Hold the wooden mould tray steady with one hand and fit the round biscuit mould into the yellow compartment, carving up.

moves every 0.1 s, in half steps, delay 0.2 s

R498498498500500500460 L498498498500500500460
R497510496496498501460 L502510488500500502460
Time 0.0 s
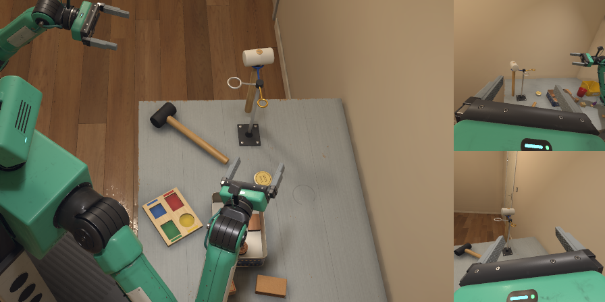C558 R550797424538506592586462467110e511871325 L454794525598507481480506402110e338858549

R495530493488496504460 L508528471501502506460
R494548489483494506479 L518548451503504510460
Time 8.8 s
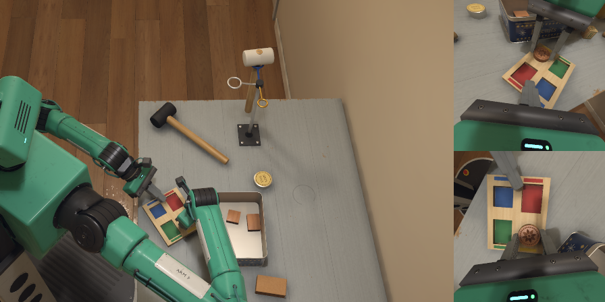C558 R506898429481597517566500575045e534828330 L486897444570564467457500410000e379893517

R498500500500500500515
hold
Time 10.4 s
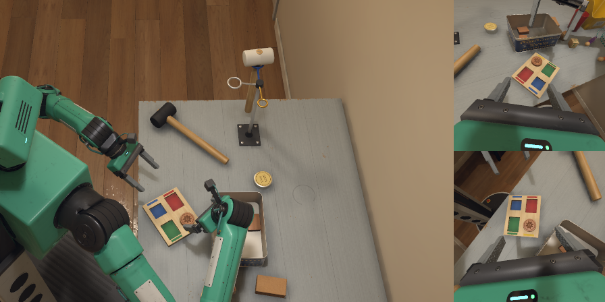C558 R516872421456581538566500575110e513859319 L474872451569564467457500410090e381884526

R525470478512500513500 L464472519
R513484488 L479486509
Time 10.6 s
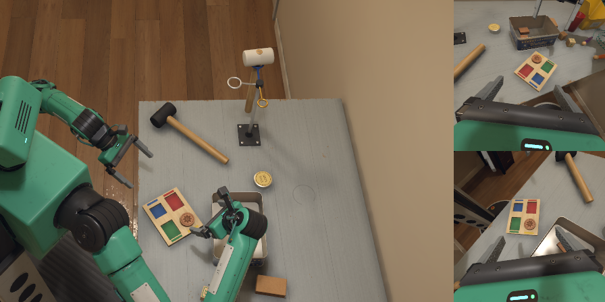C558 R520867418450575544566501575110e509863318 L468868454569564467458500409110e377882529

hold
hold
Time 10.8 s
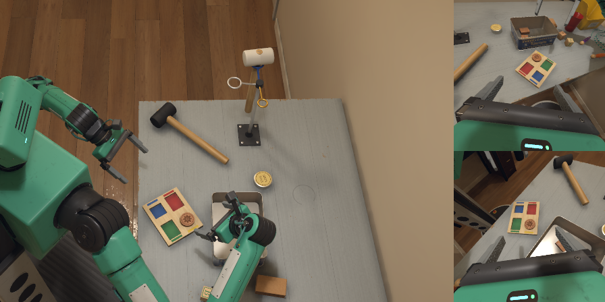C558 R523864416447571547566500575110e508865318 L464865456569565468458500409110e374880532

hold
L498498498
hold
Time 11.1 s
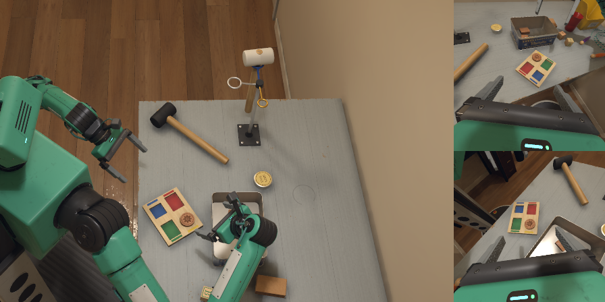C558 R523865416447571546566500575110e508865318 L464865456569565467457500410110e374880532

hold
R498500500
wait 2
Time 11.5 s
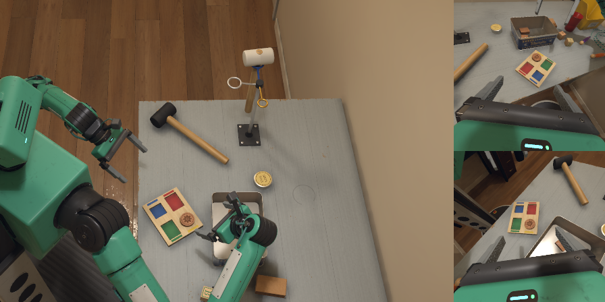C558 R523865416447571546566500575110e508865318 L464865456569565467457500410110e375880532

R496498499
hold
hold
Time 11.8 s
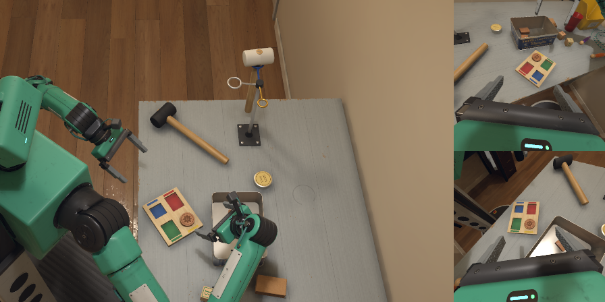C558 R523865416447571546566500575110e508865318 L464865456569565467457500410110e375880532

hold
hold
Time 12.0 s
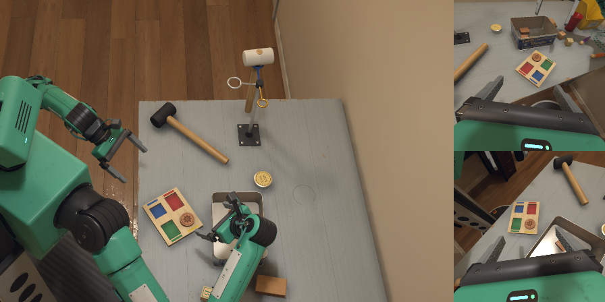C558 R523865416447571546566500575110e508865318 L464865456569565467457500410110e375880532

hold
hold
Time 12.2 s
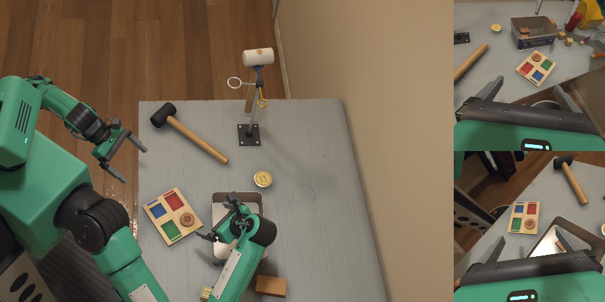C558 R523865416447571546566500575110e508865318 L464865456569565467457500410110e375880532

hold
hold
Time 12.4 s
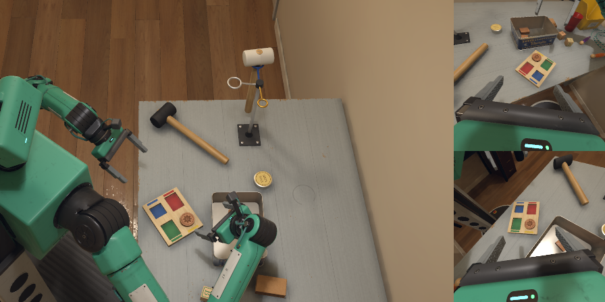C558 R523865416447571546566500575110e508865318 L464865456569565467457500410110e375880532

hold
hold
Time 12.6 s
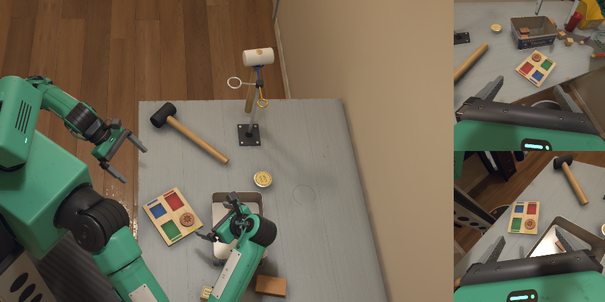C558 R523865416447571546566500575110e508865318 L464865456569565467457500410110e375880532

done
